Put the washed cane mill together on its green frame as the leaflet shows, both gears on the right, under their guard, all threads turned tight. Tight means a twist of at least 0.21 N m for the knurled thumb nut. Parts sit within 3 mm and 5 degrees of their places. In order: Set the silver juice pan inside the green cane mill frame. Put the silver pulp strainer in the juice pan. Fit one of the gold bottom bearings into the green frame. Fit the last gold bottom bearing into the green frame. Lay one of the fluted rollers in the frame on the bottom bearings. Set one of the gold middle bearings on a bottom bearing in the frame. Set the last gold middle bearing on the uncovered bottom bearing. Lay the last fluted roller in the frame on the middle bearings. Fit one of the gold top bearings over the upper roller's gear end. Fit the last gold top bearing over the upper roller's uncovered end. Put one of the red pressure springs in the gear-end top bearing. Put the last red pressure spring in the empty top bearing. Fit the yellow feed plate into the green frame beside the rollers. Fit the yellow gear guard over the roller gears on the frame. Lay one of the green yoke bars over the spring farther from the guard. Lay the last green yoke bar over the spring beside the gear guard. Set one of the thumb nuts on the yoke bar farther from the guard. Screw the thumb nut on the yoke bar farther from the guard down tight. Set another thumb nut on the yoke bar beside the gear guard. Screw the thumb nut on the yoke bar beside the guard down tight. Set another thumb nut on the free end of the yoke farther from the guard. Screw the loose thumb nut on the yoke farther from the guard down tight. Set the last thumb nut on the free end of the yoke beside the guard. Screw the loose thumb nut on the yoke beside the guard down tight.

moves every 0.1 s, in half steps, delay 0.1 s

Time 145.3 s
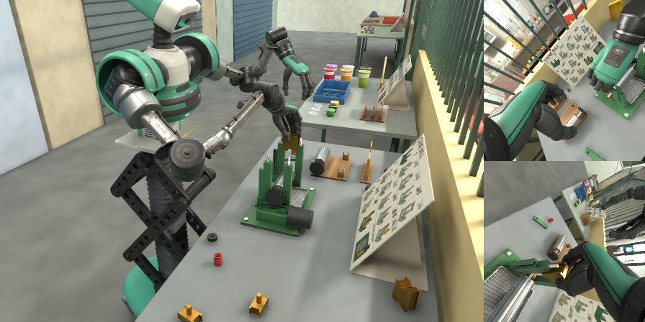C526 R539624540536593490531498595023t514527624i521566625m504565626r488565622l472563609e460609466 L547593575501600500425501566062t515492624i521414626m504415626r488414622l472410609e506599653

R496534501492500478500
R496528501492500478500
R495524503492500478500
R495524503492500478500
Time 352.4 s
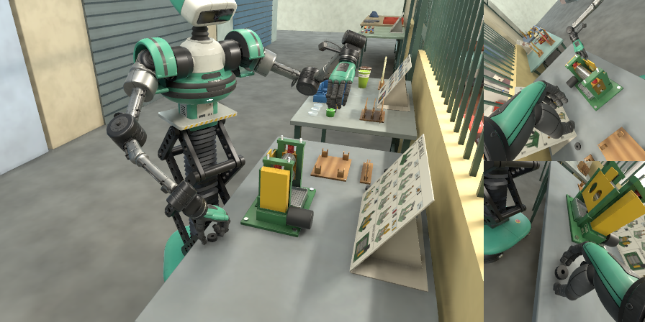C526 R475673471500600501572499569046t515516624i524577626m506577625r490540566l479539560e410606512 L578594554501600500551500586040t515481624i521426626m504426625r487425622l473423610e570597634

Rt500503500i500497500m500497500
Rt500505500i500495500m500495500
Rt500505500i500494500
Rt500504500i500494500m500495500
Rt500504500i500494500m500495500
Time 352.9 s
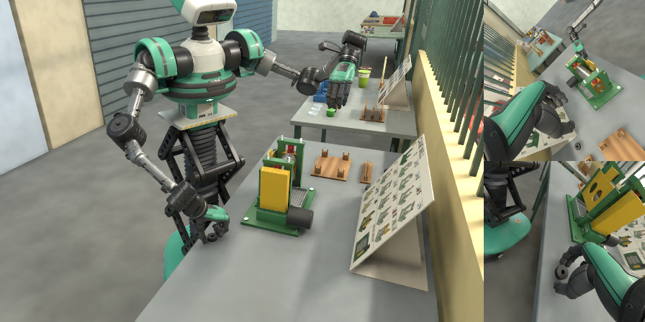C526 R475673471500600501572500569037t515520624i524572626m506573625r490540566l479539560e409606512 L578594554501600500551500586040t515481624i521426626m504426625r487425622l473423610e570597634

Rt500504500i500494500m500495500
Rt500504500i500494500m500495500
Rt500504500i500494500m500495500
Rt500504500i500494500m500495500
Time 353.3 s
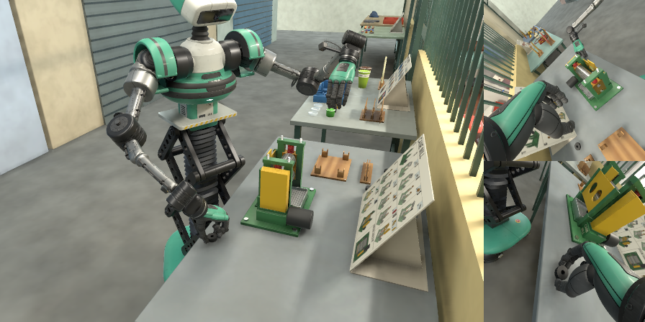C526 R475673471500600501572500569026t515525624i524565626m506567625r490540566l479539560e409606512 L578594554501600500551500586040t515481624i521426626m504426625r487425622l473423610e570597634

Rt500499500i500499500m500495500
R500500500t500505499i499497499m500499499
Rt501511497i499495498m500497498r500500497l500501498
Rt501515497i499494498m500497498l501500497
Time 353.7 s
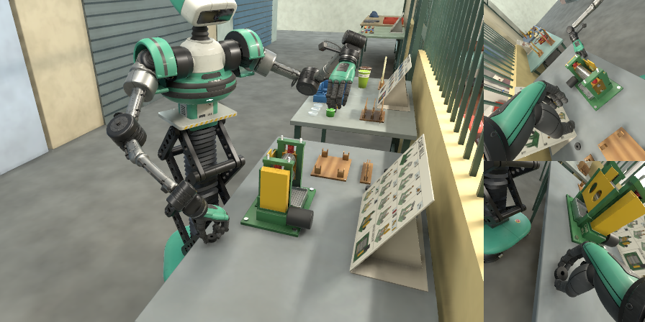C526 R475673471500600501572500569024t515524625i524563626m506563626r490540566l479539560e409606512 L578594554501600500551500586040t515481624i521426626m504426625r487425622l473423610e570597634

Ri499494498m500495498r500500497l501500497
Rt501513497i499493498r500500497l501501497
Ri499492498m499494498r500500497l501500497
Rt501513497r500500497l500500498
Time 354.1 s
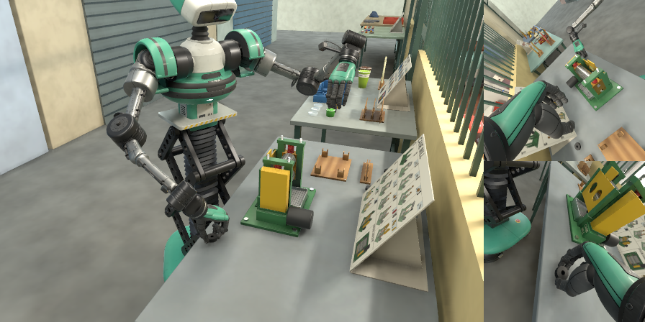C526 R475673470500600501572500569022t515527624i524562626m507564625r490540563l479539556e409606512 L578594554501600500551500586040t515481624i521426626m504426625r487425622l473423610e570597634

Rr500500497l500500498
Rt501514497m500494498l500500498
R500496500t501515496r500501497l500501498
R502482501l500501498
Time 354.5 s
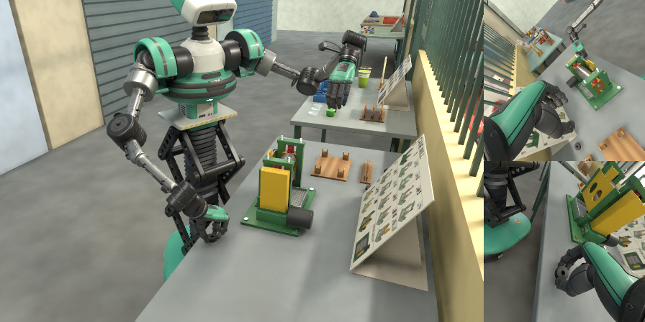C526 R475673471500600501572500569021t515527624i524562626m506564625r490540559l479540553e409606512 L578594554501600500551500586040t515481624i521426626m504426625r487425622l473423610e570597634

R503464503498498499500
R511444512499494502500
R520428522499492502500t501514496i498492497m500493497r499501499l500501499
R530414531500488500500
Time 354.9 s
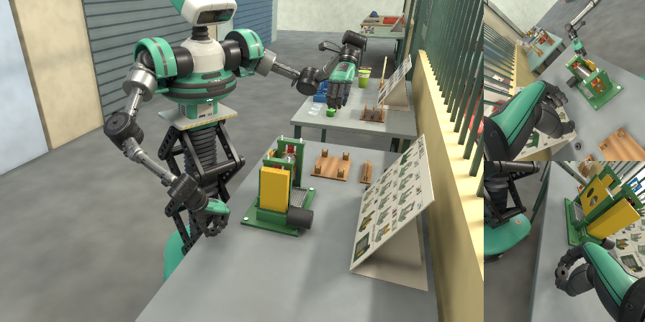C526 R477664472499600500570501571021t515527624i524562626m506564625r490541557l479541552e407603511 L578594554501600500551500586040t515481624i521426626m504426625r487425622l473423610e570597634

R536410537500486500500e500476487
R541408541502484501500m500494498r500502499e509474486
R542410546502484501500
R544414551502484501500
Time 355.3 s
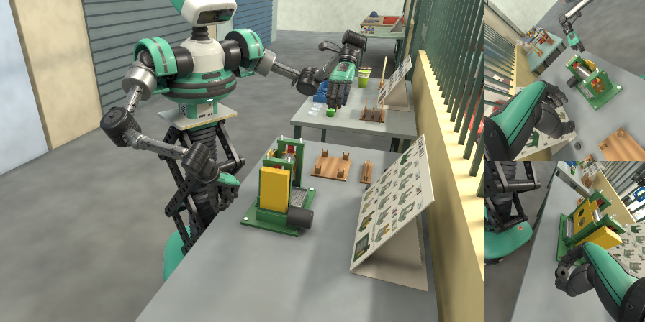C526 R485645480499600500562501578021t515527624i524562625m506564625r490543556l478542551e408598508 L578594554501600500551499586040t515481624i521426626m504426625r487425622l473423610e570597634

R547418554502482501500
R552422559503482499500
R555428563501482498500
R556436567500480500500
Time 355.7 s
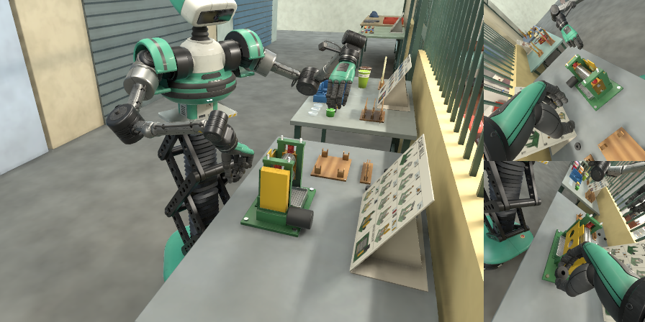C526 R494630491500600500553500585021t515527624i524562625m506564625r490543556l478542551e414596507 L578594554501600500551499586040t515481624i521426626m504426625r487425622l473423610e570597634

R558442572500480500500
R561450577500480500500
R562460580502480501500e564486504
R563470582502480501500
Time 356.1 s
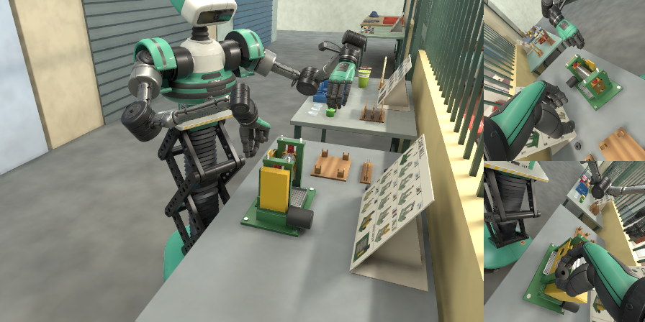C526 R508616508500600500538500592021t515527624i524562625m506564625r490543556l478542551e430593507 L578594554501600500551499586040t515481624i521426626m504426625r487425622l473423610e570597634

R564476585500480500500
R563484589500480500500 L500500500
R563490589501480498500
R561496584501480498500
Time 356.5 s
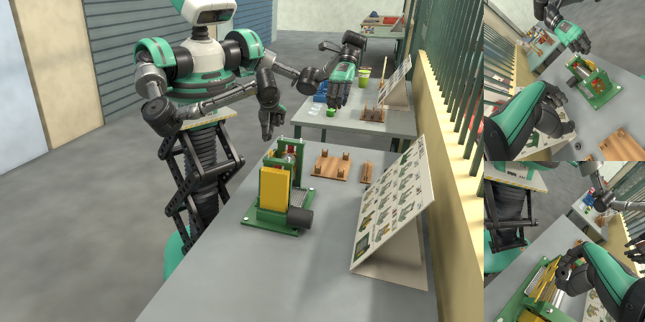C526 R520612524499600500526500597021t515527624i524562625m506564625r490543556l478542551e441592510 L578594554501600500551499586040t515481624i521426626m504426625r487425622l473423610e570597634

R554500577500480500500e561482525
R539508555500486500500e538476513
R521516530501492498500e514480503
R508514513e501486496
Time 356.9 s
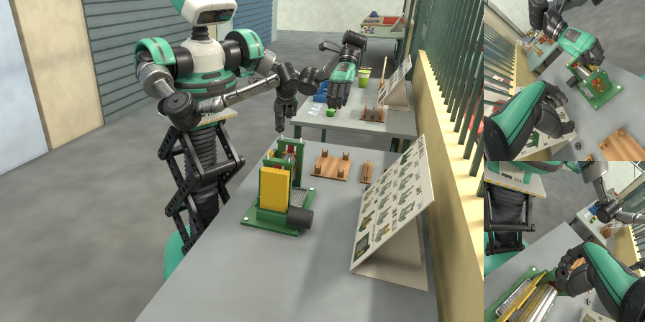C526 R532613541499600500512500599021t515527624i524562625m506564625r490543556l478542551e455588515 L578594554501600500551500586040t515481624i521426626m504426625r487425622l473423610e570597634

Re497488495
hold
R500498500
hold
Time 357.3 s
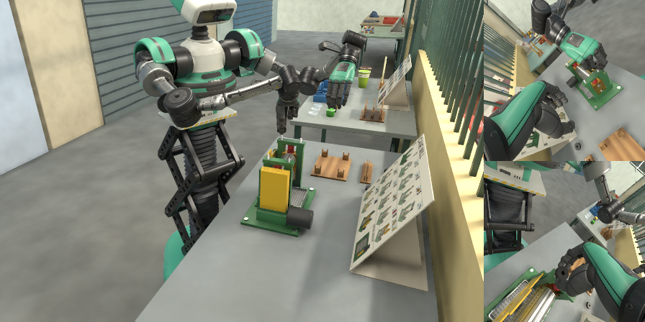C526 R532614542500600500511500599021t515527624i524562625m506564625r490543556l478542551e454586514 L578594553501600500551500586040t515481624i521426626m504426625r487425622l473423610e570596634

hold
R500500500
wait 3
R499502502
R499506502
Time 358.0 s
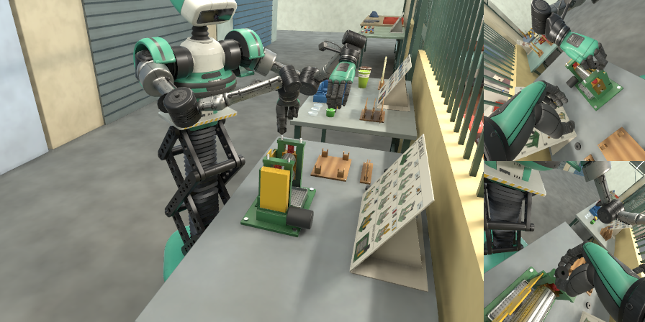C526 R533615542500600501511499599021t515527624i524562625m506564625r490543556l478542551e454586514 L578594554501600500551500586040t515481624i521426626m504426625r487425622l473423610e570596634

R502510501
R502510501500502500500
R502510501500510500500
R500512500500516500500
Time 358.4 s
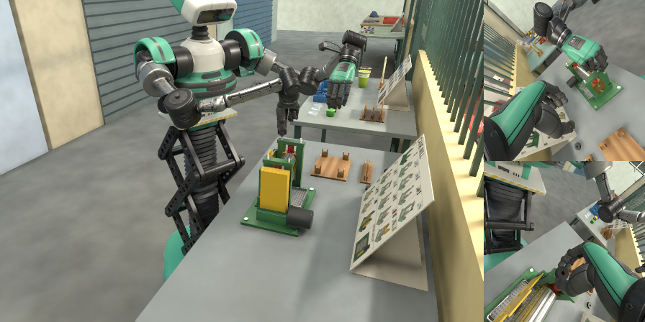C526 R533616542500600501513499599021t515527624i524562625m506564625r490543556l478542551e454587514 L578594554501600500551500586040t515481624i521426626m504426625r487425622l473423610e570597634

R500512500500520500500
R500510500500520500500
R500506500500514500500
R498504499500508500500
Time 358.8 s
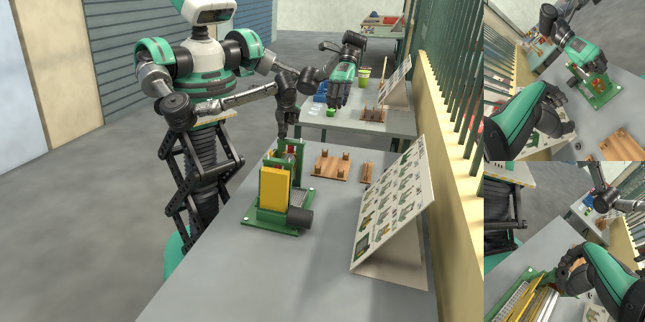C526 R533619542499600501526500597021t515527624i524562625m506564625r490543556l478542551e451589513 L578594554501600500551500586040t515481624i521426626m504426625r487425622l473423610e570597634

hold
R500500500
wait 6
R501502503t502510498i499495499m499495499
R502502507t501503500i500499500m500499500
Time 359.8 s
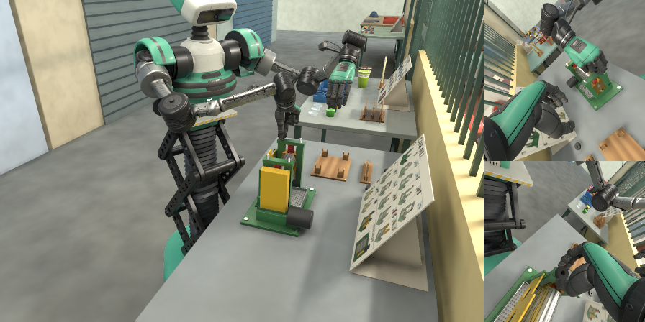C526 R533619542499600501528500596021t515527624i524562625m506564625r490543556l478542551e450590513 L578594554501600500551500586040t515481624i521426626m504426625r487425622l473423610e570597634

R503500509t500499500i500501500m500501500
R503502511i500502500m501502500
R504502512t500500499i500503500m500503500
R504502514t500501499i500503500m500504500
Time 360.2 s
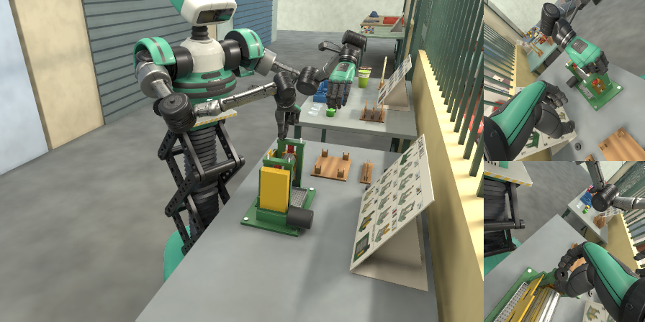C526 R533619543499600501528500596028t515521625i524563625m507565625r490543556l478542551e451590513 L578594553501600500551499586040t515481624i521426626m504426625r487425622l473423610e570597634

R504500512t500499499i500509500m500507500r500499502l500499501
R503500511t500495499i500513500m500511500r500498504l500499504
Rt500490499i500517500m500515500r500497505l500499503
Rt500490500i500513500m500512500r500499506l501499505
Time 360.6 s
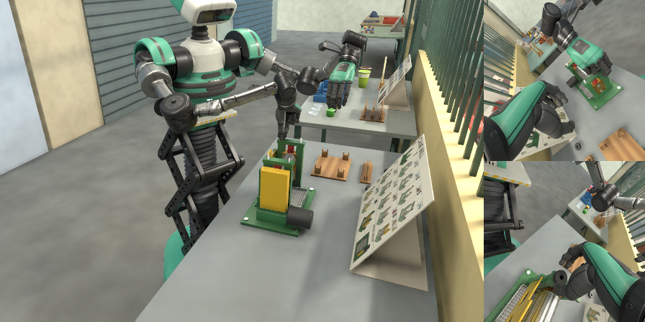C526 R534619545499600501528500596042t515514624i524572626m507572625r490542557l478541552e451590514 L578594553501600500551499586040t515481624i521426626m504426625r487425622l473423610e570597634

R501500503t500492500
R501500503t500500501r500500504l500500503
Rt500504500l500500502
Rr500500502l500500502
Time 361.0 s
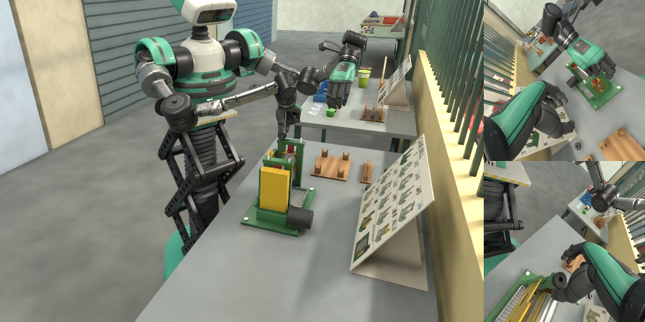C526 R534620546499600501528500596063t515506624i524584626m507584625r490541564l478540557e451590514 L578594554501600500551500586040t515481624i521426626m504426625r487425622l473423610e570596634

hold
Rr500500501
R497500503l501499501
R489500515
R482498530
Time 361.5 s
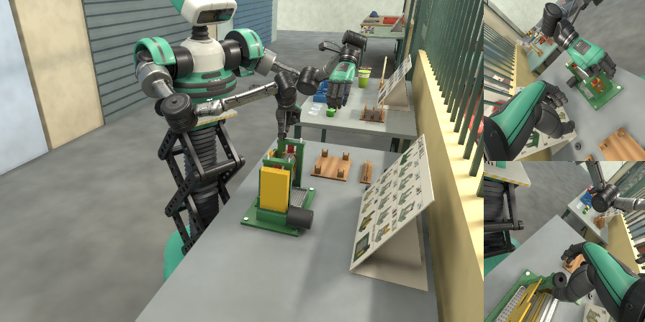C526 R534620546499600501528500596060t515509624i524584626m507584625r490541566l478540559e451590514 L578594554501600500551500586040t515481624i521426626m504426625r487425622l473423610e570596634

R489498539
R504500539t501505501
R521500530t500508501e522494509
R536500518t497510501e530488512
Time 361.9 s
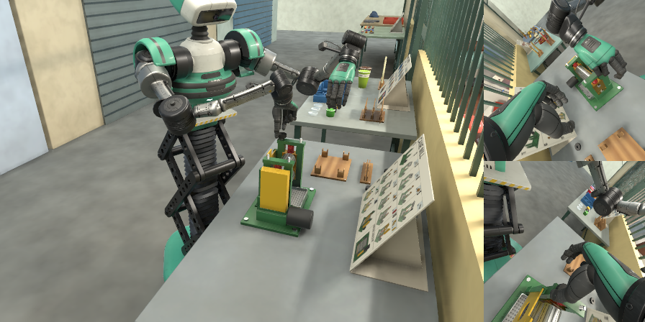C526 R532620553499600501529500596066t519503624i524584626m507584625r490540566l479539560e452591514 L578594553501600500551499586040t515481624i521426626m504426625r487425622l473423610e570597634

R543500497t494509500
R542500476t491508500
R523500461t488499499 L505502497502500501500
R499502458t489493499
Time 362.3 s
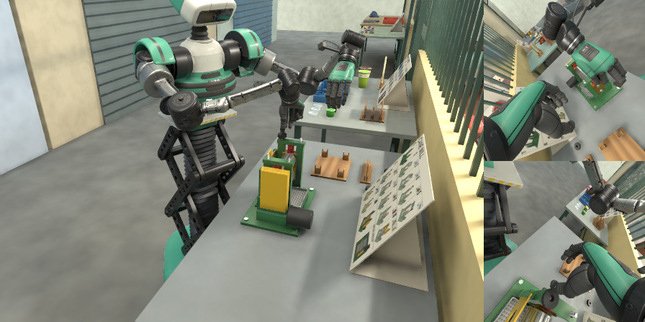C526 R539619553499600501529500596049t521520624i524584626m507584625r490540566l479539560e457589517 L578594554501600500551500586040t515481624i521426626m504426625r487425622l473423610e570597634

R473502466t492490500
R458502482t497489500 L494496498
R458500507t501492500
R466500525t506494500
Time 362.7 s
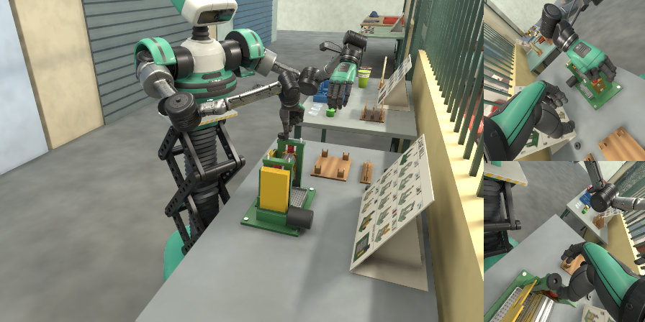C526 R535620547500600501528500596060t505509623i524584626m507584625r490540566l479539560e451591514 L578594553501600501551499586040t515481624i521426626m504426625r487425622l473423610e570596633

R486498535t508499501
R504498539t510504501
R523500533t507507501
R535500520t502510500
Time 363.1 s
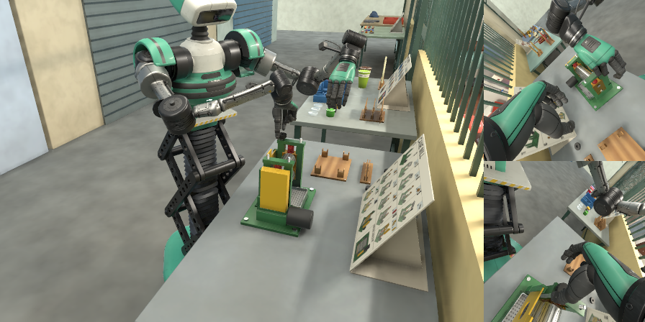C526 R532620553499600500528500596069t518500624i524584626m507584625r490540566l479539560e452592514 L578594553501600501551499586040t515481624i521426626m504426625r487425622l473423610e570596633

R542500499t496512500
R542500480t493511500
R529500463t487507501
R506502456t484497501
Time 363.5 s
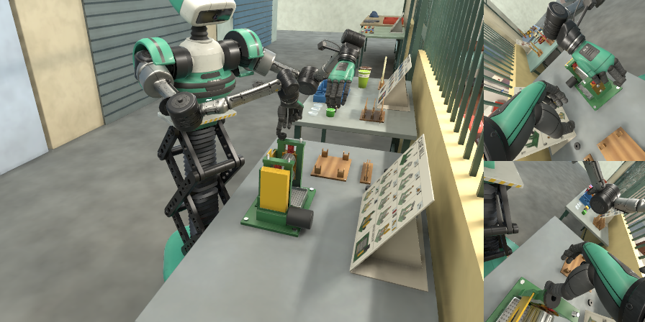C526 R538619553499600501529500596053t532517623i524584626m507584625r490540566l479539560e456590517 L577593554501600501551499586040t515481624i521426626m504426625r487425622l473423610e570596633

R479504463t485489501e474498483
R459504478t487483501
R453504497t495479501
R458502518t501480501
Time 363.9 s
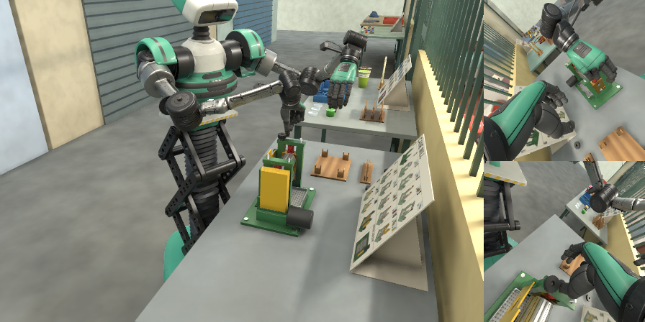C526 R536619548500600500528500596050t500519622i524584626m507584625r490540566l479539560e451590514 L579594554501600501551499586040t515481624i521426626m504426625r487425622l473423610e570596633

R478500533t508488501
R501500540t511498502
R522500535t513504502 L501500504
R536500525t512511502
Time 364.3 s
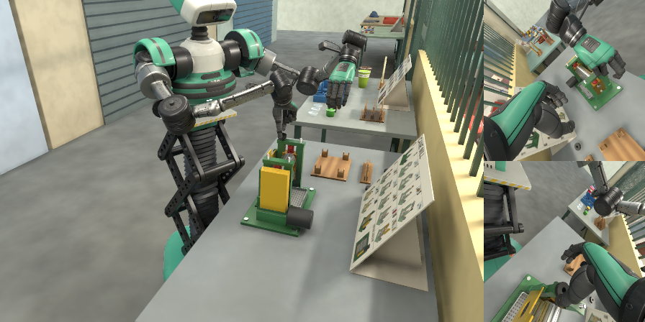C526 R532620552499600500529500596076t510493623i524584626m507584625r490540566l479539560e451591514 L578594553501600501551499586040t515481624i521426626m504426625r487425622l473423610e570596633

R542500506t505516501
R542500489t497520501
R529500476t491522501
R512500470t484522501
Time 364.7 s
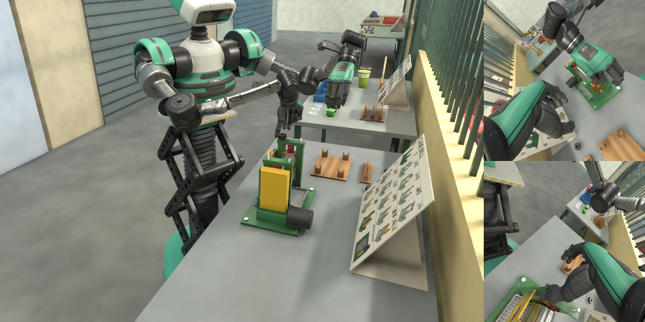C526 R537620551498600500530500596073t536496622i524584626m507584625r490540566l479539560e456590516 L577594553501600501551499586040t515481624i521426626m504426625r487425622l473423610e570596633

R492500478t480522501
R477502492t483521499
R480500502t487519498
R490500505t487517498
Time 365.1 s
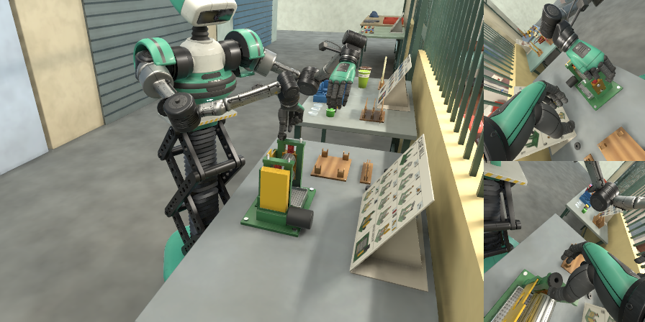C526 R535620546499600500529500596060t519509623i524584626m507584625r490540566l479539560e452591514 L578594553501600501551499586040t515481624i521426626m504426625r487425622l473423610e570596634

Rt490515498
Rt493514499
hold
R504498508t500511500
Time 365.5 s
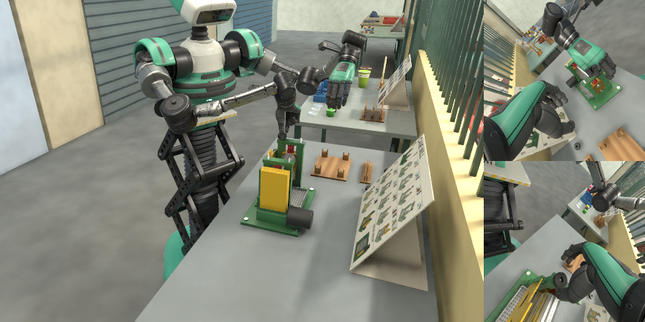C526 R534620546499600500529500596057t508512623i524584626m507584625r490540566l479539560e451591514 L578594553501600501551499586040t515481624i521426626m504426625r487425622l473423610e570596633

Rt502510500
Rt504510501
R499498510t506509501
R489500520t507509501e491500495
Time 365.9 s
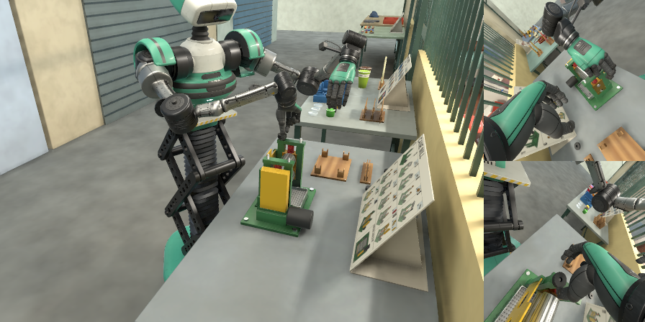C526 R534620546499600500529500596057t507512623i524584626m507584625r490540566l479539560e451591514 L578594553501600501551499586040t515481624i521426626m504426625r487425622l473423610e570596633

R481500532t509509500e485504493
R488500542t510511500e494506500
R504500546t509514500e510504508
R524500535
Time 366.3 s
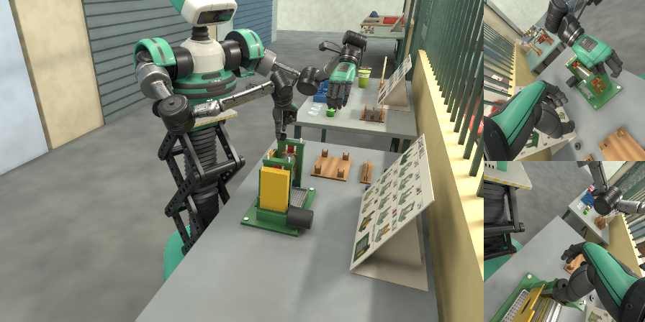C526 R532620550499600500528500596061t516508625i524584626m507584625r490540566l479539560e449591513 L578594553501600501551499586040t515481624i521426626m504426625r487425622l473423610e570596633

R539500517
R540500494t498494500
R534500475t497490500
R515500467t497490500
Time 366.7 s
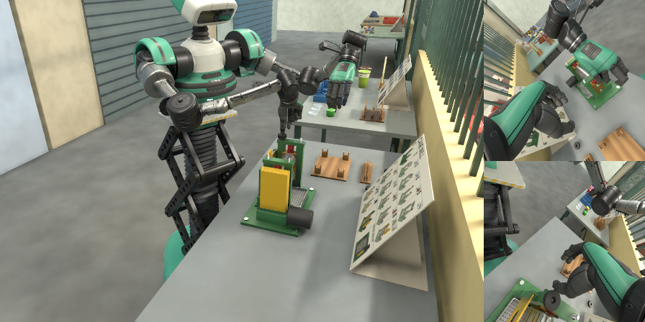C526 R538620554499600501528500596050t518519624i524584626m507584625r490540566l479539560e456590516 L578594554501600501551499586040t515481624i521426626m504426625r487425622l473423610e570596634

R494500462t496488500
R472500470t498487500
R457500484t502488500
R456500504t504492500
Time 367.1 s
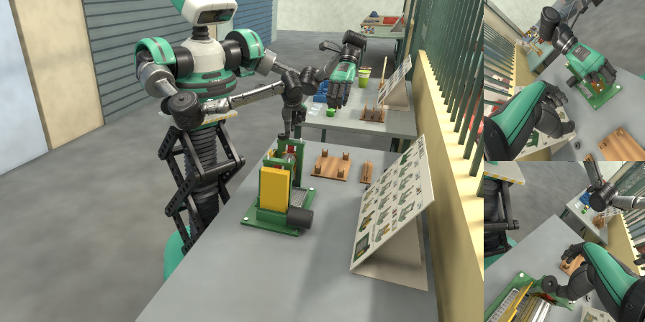C526 R538620547499600501528500596060t510509624i524584626m507584625r490540566l479539560e453590515 L578594554501600501551499586040t515481624i521426626m504426625r487425622l473423610e570596633

R465500524t507497500
R486500535t504500500
R505500535t503503500
R523500527t500506500
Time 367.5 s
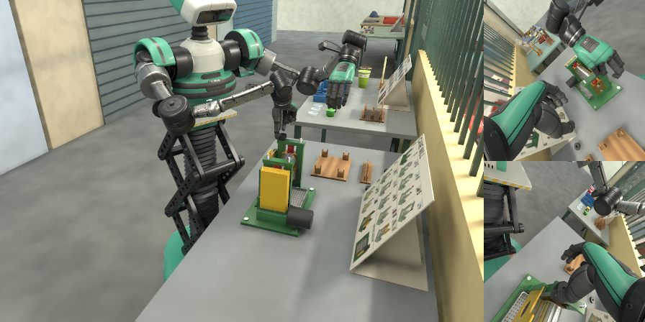C526 R532620551500600501528500596067t516502624i524584626m507584625r490540566l479539560e450592513 L578594553501600501551499586040t515481624i521426626m504426625r487425622l473423610e570596633

R535500514t497508501
R540500494t493509501
R539500477t491508501e526482511
R527500463t486502500
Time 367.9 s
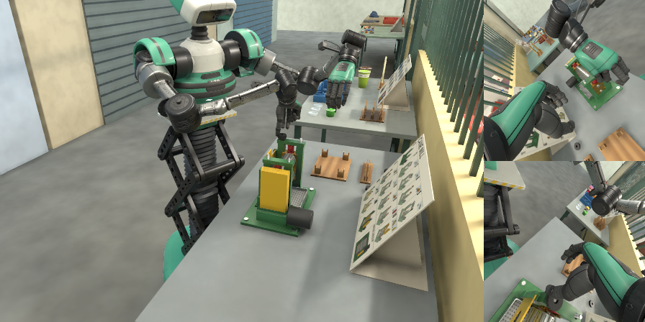C526 R537620554499600501529499596055t528515624i524584626m507584625r490540566l479539560e456590517 L577594554501600501551499586040t515481624i521426626m504426625r487425622l473423610e570596634

R504504455t486493500
R477504463t487489499
R457502477t492486500
R453500501t498487500
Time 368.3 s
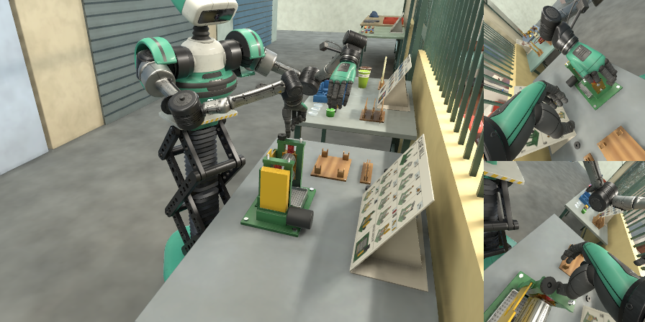C526 R539620548499600501528500596051t509518624i524584626m507584625r490540566l479539560e455589516 L579594554501600501551499586040t515481624i521426626m504426625r487425622l473423610e570596634

R463500521t503491500
R484500535t507497500
R504500539t509503501
R523500533t509507501
